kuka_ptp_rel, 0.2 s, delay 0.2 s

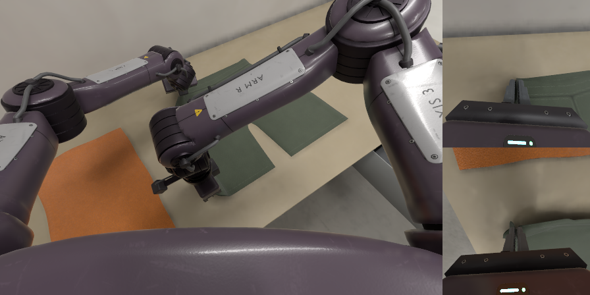R joints 99 -5 -113 107 -72 0 80, 320 40 271, 7 -11 -99, 85 52 0, 4. L joints 73 17 -93 53 -46 -40 134, 731 164 239, 60 23 -77, 36 -93 0, 6. Torso joints 817. Base. Head 0 60. Camera 124 1 831, 49 0 -87, 0 -100 0

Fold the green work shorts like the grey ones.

R: PTP_REL {A1 0.43, A2 0.48, A3 0.01, A4 0.35, A5 0.06, A6 0.27, A7 -0.18}
R: GRIP(0.0)
L: PTP_REL {A1 -0.02, A2 -0.12, A3 -0.02, A4 -0.17, A5 0.06, A6 0.04, A7 -0.04}
L: GRIP(6.3)
SET_torso({t1 1.2})
